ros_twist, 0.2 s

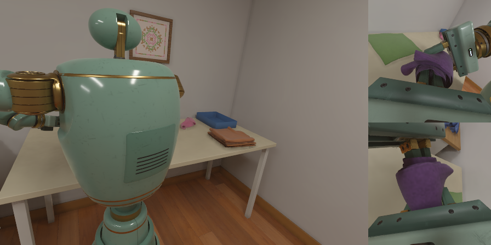R 442 63 200, 58 40 -70, 76 2 65, 43. L 427 76 218, 27 -92 -29, -93 -32 17, 6. Base. Camera -566 321 564, 64 -70 -31, -71 -70 11

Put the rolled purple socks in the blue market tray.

right_twist: {linear: {x: 0.000, y: 0.000, z: 0.000}, angular: {x: 0.00, y: 0.00, z: 0.00}}
right_gripper: {position: 0.039}
left_twist: {linear: {x: -0.002, y: 0.007, z: 0.002}, angular: {x: 0.00, y: 0.00, z: 0.00}}
left_gripper: {position: 0.010}
cmd_vel: {linear: {x: 0.000, y: 0.000}, angular: {z: 0.00}}
